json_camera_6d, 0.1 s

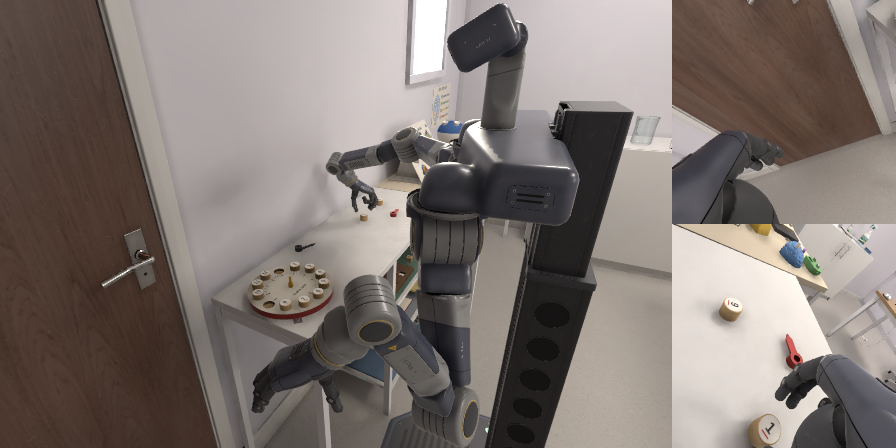R 114 -67 1506, 5 91 42, 95 -17 26, 45, tips 15 17 124, 24 76 125, 6 76 125, -10 40 66, -21 39 59. L -56 283 584, 3 91 42, 97 7 -22, 96, tips 15 12 123, 21 -106 124, 4 -106 125, -13 -107 122, -28 -104 102. Base. Camera 1430, -4 -91 -42
{"right": {"position": [0.114, -0.067, 1.506], "rotation": [-0.308, -0.387, 0.869, 0.950, -0.169, 0.262], "gripper": 0.045, "thumb": [0.015, 0.017, 0.124], "index": [0.024, 0.076, 0.125], "middle": [0.006, 0.076, 0.125], "ring": [-0.010, 0.040, 0.066], "little": [-0.021, 0.039, 0.059]}, "left": {"position": [-0.056, 0.283, 0.584], "rotation": [0.227, -0.414, 0.881, 0.973, 0.066, -0.220], "gripper": 0.096, "thumb": [0.015, 0.012, 0.123], "index": [0.021, -0.106, 0.124], "middle": [0.004, -0.106, 0.125], "ring": [-0.013, -0.107, 0.122], "little": [-0.028, -0.104, 0.102]}, "base": [0.000, 0.000, 0.000]}

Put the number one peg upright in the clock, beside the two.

{"right": {"position": [0.115, -0.052, 1.510], "rotation": [-0.307, -0.389, 0.868, 0.951, -0.162, 0.264], "gripper": 0.036, "thumb": [0.015, 0.021, 0.124], "index": [0.024, 0.073, 0.125], "middle": [0.006, 0.072, 0.125], "ring": [-0.010, 0.040, 0.066], "little": [-0.021, 0.039, 0.059]}, "left": {"position": [-0.056, 0.282, 0.585], "rotation": [0.227, -0.415, 0.881, 0.973, 0.066, -0.220], "gripper": 0.096, "thumb": [0.015, 0.012, 0.123], "index": [0.021, -0.106, 0.124], "middle": [0.004, -0.106, 0.125], "ring": [-0.013, -0.107, 0.122], "little": [-0.028, -0.104, 0.102]}, "base": [0.000, 0.000, 0.000]}
